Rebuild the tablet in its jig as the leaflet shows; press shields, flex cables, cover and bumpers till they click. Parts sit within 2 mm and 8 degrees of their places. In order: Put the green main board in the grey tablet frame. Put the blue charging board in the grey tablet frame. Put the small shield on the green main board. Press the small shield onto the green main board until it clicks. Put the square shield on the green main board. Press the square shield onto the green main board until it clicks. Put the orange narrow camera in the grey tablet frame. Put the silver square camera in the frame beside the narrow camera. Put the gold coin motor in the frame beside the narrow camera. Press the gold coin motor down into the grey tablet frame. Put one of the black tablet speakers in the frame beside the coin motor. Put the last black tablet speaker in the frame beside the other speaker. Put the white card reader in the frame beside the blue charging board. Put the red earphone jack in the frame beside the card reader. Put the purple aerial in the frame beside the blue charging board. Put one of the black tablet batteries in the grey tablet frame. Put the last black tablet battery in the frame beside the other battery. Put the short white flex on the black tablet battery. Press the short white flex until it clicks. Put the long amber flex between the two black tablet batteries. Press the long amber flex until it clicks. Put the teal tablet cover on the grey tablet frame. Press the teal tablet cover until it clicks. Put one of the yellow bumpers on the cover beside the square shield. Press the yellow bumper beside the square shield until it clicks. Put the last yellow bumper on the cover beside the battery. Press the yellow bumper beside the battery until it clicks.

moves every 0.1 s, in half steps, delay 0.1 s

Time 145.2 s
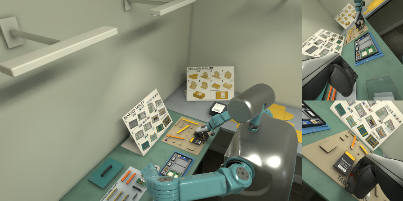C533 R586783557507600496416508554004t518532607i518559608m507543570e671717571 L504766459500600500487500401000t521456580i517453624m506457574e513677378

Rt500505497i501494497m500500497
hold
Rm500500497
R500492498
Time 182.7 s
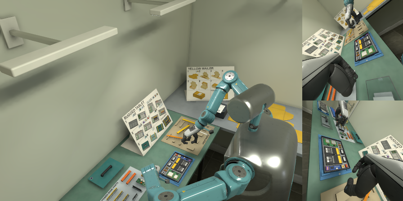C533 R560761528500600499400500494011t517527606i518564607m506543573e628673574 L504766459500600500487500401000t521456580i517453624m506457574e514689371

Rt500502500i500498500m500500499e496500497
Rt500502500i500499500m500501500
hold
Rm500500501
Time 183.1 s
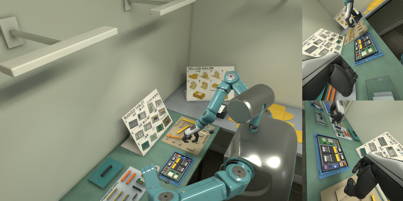C533 R560761529500600500400500496009t517529606i518563608m506544573e627672574 L504766459500600500487500401000t521456580i517453624m506457574e514689371

R500500500i500499500
R493500503502500500500t500502500i500501500
R487500506506498501500e497512504
R480498509510496504500e497520506
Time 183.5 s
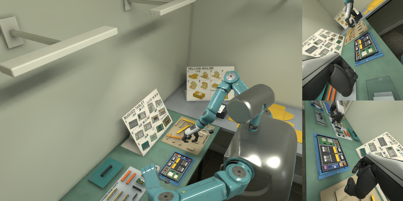C533 R560761529500600501400500495008t517530606i518563608m506543574e627673574 L504766459500600500487500401000t521456580i517453624m506457574e514689371

R475496514511494504500e501524506
R468496519514492502500i500499500e495528503
R463492524516492501500e497532506
R462492530518490499500e497536506
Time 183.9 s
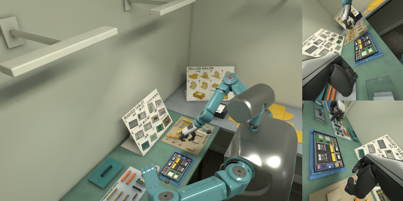C533 R554760533498600510400499490007t517531606i518563608m506543574e626679575 L504766459500600500487500401000t521456580i517453624m506457574e514689371

R463492536521490497500e499544506
R465490541521490495500e499546504
R472492546518490491500e503552505
R479494553516488487500e506554503
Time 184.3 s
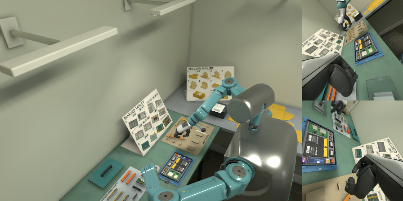C533 R547758541500597524401504483007t517531606i518563608m506543574e626688576 L504766459500600500487500401000t521456580i517453624m506457574e514689371

R488496557513484482500e508556501
R498498560510482479500e510558500
R510502562506480479500e512558498
R522506564500478478500e520554499
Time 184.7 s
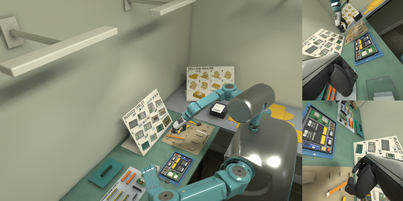C533 R545758554510594532405519474007t517531606i518563608m506543574e628700576 L504766459500600500487500401000t521456580i517453624m506457574e514689371

R532510562494474477500e523552498
R541512560490470478500e525552494
R549514557485468483500e528550492
R554514554480466488500e532546493
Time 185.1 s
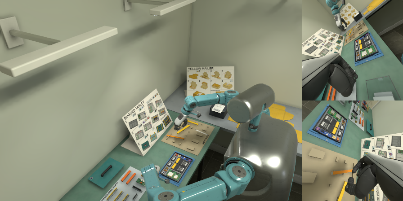C533 R553760566519594529416531455007t517531606i518563608m506543574e634711575 L504766459500600500487500401000t521456580i517453624m506457574e514689371

R558516550477466492500e532542493
R559514545476466498500e532538493
R558512538475468504500e532532491
R557512534476470508500e530528491
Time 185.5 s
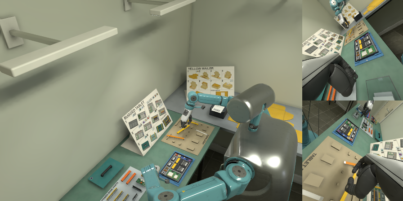C533 R565763576517597517432524431007t517531606i518563608m506543574e641719574 L504766459500600500487500401000t521456580i517453624m506457574e514689371

R554510531478474512500e528524492
R548508526480478513500e526520492
R543506521484480513500e523516494
R536504516487484514500e519514495
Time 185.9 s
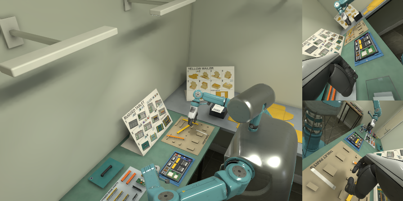C533 R576765581506600503444506417007t517531606i518563608m506543574e647724572 L504766459500600500487500401000t521456580i517453624m506457574e514689371

R528504513490488512500e515510494
R521502510492492509500e511506496
R513502506495496505500
R506500503498498502500
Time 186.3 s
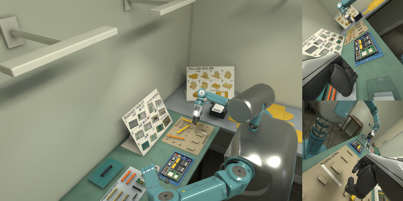C533 R581766583498600496451495413007t517531606i518563608m506543574e650725571 L504766459500600500487500401000t521456580i517453624m506457574e514689371

hold
hold
hold
R498514500 L514502514
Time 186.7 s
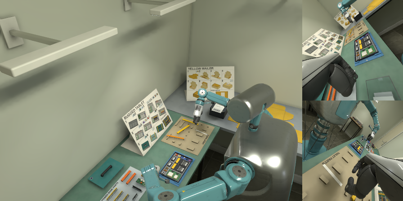C533 R582766584498600495451495413007t517531606i518563608m506543574e650725571 L504766459500600500487500401000t521456580i517453624m506457574e514689371

R498528500 L529506533
R498542500 L544508552504500499500
R498546502 L556508564508500499500
R500544502 L570512577512500498500e481502564
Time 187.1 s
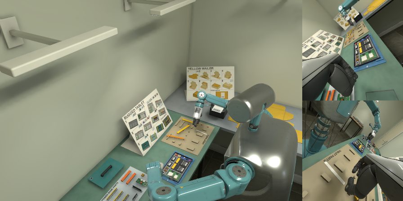C533 R581773584498600495451495413007t517531606i518563608m506543574e648728570 L513768468501600503487503401000t521456580i517453624m506457574e511689379

R500536500502500500500 L579514586516500499500e483522566
R500522500 L584516589517500497500
L584514589519498497500
L579514586518498499500
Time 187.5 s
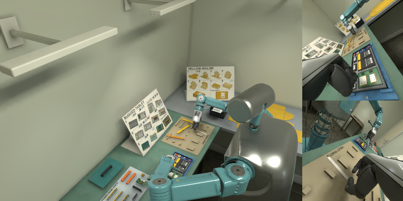C533 R581778584498600496451495413007t517531606i518563608m506543574e648729569 L530771487502599514487514402000t521456580i517453624m506457574e508698393

R500500500 L571516581516498499500
L557516569514498498500
L546518554512498498500
L531520534508500499500
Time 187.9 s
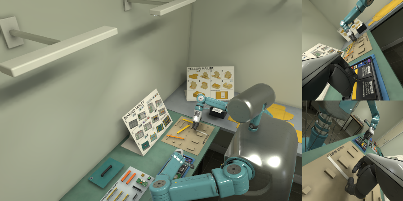C533 R581778584498600496451495413007t517531606i518563608m506543574e648729569 L543774502503597524488524404000t521456580i517453624m506457574e511714403

L517520519
L507516507
L502512502
L498510500
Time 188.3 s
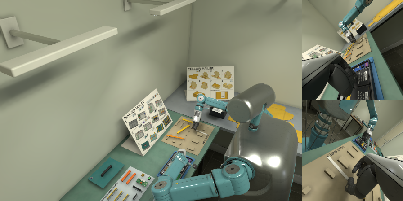C533 R581778584498600496451495413007t517531606i518563608m506543574e648729569 L546777505503597525488525404000t521456580i517453624m506457574e513718405

L498508500
L500508498
L500508498
L500512498i500498501
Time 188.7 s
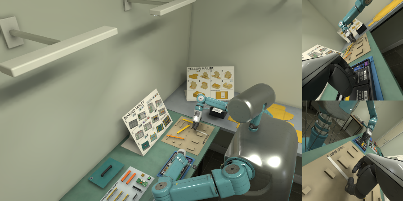C533 R581778584498600496451495413007t517531606i518563608m506543574e648729569 L546778505503597526488526404000t521456580i517453624m506457574e513719405

L498514498
hold
Li499497501
hold
Li499497501
hold
R502500500500502500500 L500504498
R506500499500504500500 L500484498i499496501e491482505
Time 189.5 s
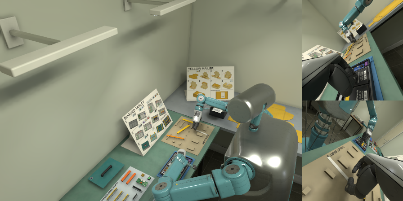C533 R581778584498600496451495413007t517531606i518563608m506543574e648729569 L546778505504596526488526404000t521456580i517453624m506457574e513719404

R509500495502506498500 L490462488496500501500
R509500493502508498500 L472444471494500501500i499500500
R511500494502510498500 L450450447489500502500i500501500
R511502496502508498500 L431466426486500502500
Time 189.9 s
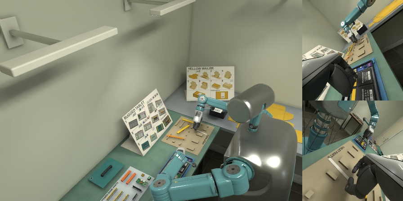C533 R583778583498600497447497415007t517531606i518563608m506543574e653729569 L542770500503597523488523403000t521456580i517452625m506457574e509708400

R511506496502508498500 L422480412484500501500
R511506496502508498500 L416490407484500501500e502414438
R509506495502506498500 L416496409484500501500e508424441
R507506497502506500500 L416498411484500501500
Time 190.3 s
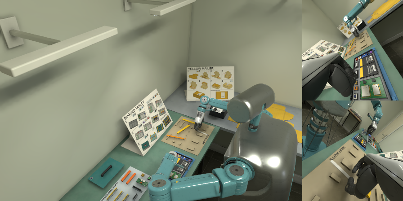C533 R585779582500600499442499419007t517531606i518563608m506543574e657729568 L525766482501599512487512402000t521456580i517453624m506457574e509691386

R504506499 L421500414484500501500
R504506499500502500500 L430500423486500502500
R502508498 L444500436490500500500
R500510500 L456500450494500501500
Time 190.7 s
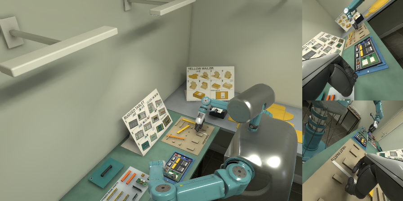C533 R586781582499600500440500420007t517531606i518563608m506543574e659730568 L510766464500600502488502401000t521456580i517453624m506457574e513688374

Rt500504500i500495500 L471502467
L486500486
Rt500504500 L496500497498502500500
Ri500495500
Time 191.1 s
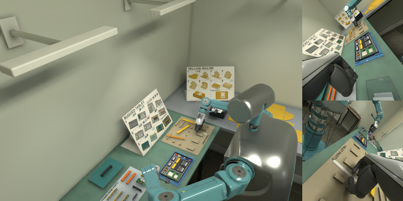C533 R586782582499600500440500420002t517534606i518559608m506543574e658730568 L504766458500600500488500401000t521456580i517453624m506457574e514689371

Rt500502500i500495500
Ri500495500
Rt501502500i501495500
Rt500503500
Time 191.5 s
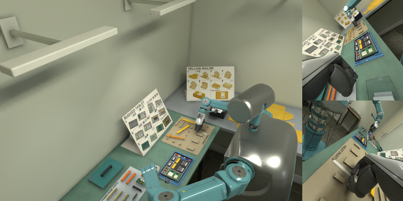C533 R586782582499600500440500420000t517536606i519554608m507543574e658730568 L504766459500600500487500401000t521456580i517453624m506457574e514689371

Rt500503500
Rt500504500
Rt500504500
Rt500500499i500499499
Rt500502498i500497498m500500499
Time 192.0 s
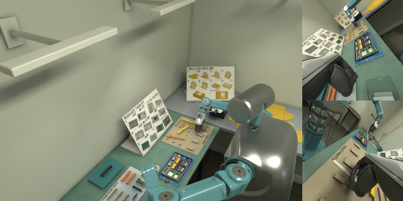C533 R586782582499600500440500420000t517539607i519552608m506543574e658730568 L504766459500600500487500401000t521456580i517453624m506457574e514689371

Rm500500497
hold
hold
R500500500500500498500t500499500i500501500
Rt500495500i499507500m500500502
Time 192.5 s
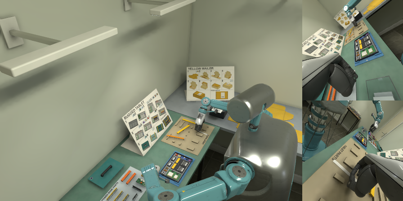C533 R586782582500600500440500420000t517539606i519551608m507544571e658730568 L504766459500600500487500401000t521456580i517453624m506457574e514689371

Rt500491502i498511500
Rt501492501i499510500
Rt500495500m500500502
hold
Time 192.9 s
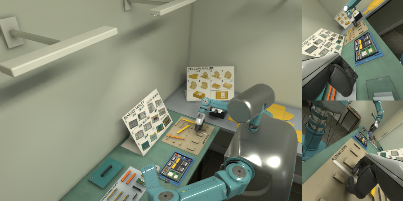C533 R586782582500600500440500420006t518531607i518562608m507543574e658730568 L504766459500600500487500401000t521456580i517453624m506457574e514689371

Ri500501500
R500490500
R500474500
R495468503
R489478506
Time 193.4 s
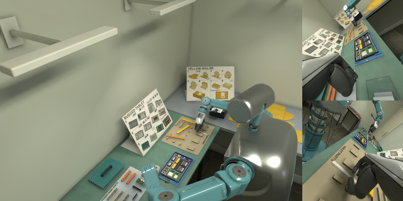C533 R586778582500600500440500420007t517531606i518563608m507543575e658728569 L504766459500600500487500401000t521456580i517453624m506457574e514689371

R487490508
hold
hold
hold
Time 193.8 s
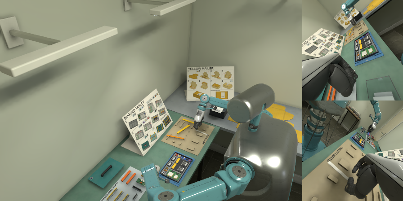C533 R584776583500600500440500420007t517531606i518563608m507543575e656728569 L504766459500600500487500401000t521456580i517453624m506457574e514689371

R512504492
R523508484
R528512480500502502500
R525518482
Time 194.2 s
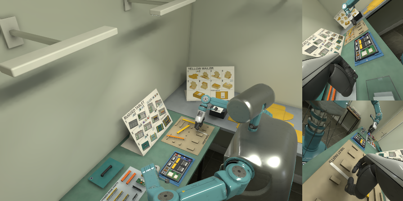C533 R587777581500600500440500420007t517531606i518563608m507543575e661728568 L504766459500600500487500401000t521456580i517453624m506457574e514689371

R516524489
R505524497
R500514500
hold
